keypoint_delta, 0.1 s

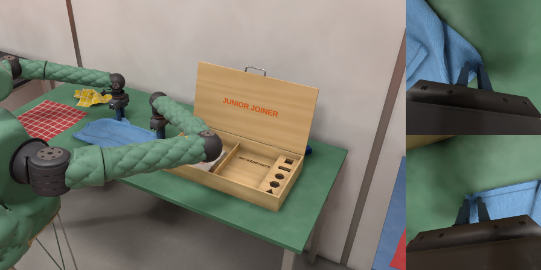R -207 1158 1683, 0 100 0, -49 0 -87, 17. L -437 1158 1878, 0 100 0, 49 0 87, 19. Base. Camera 1172, 0 56 83, 100 0 0

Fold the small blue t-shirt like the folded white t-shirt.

R499504497497501497502501505 L500504500497499495501499503 B500500500
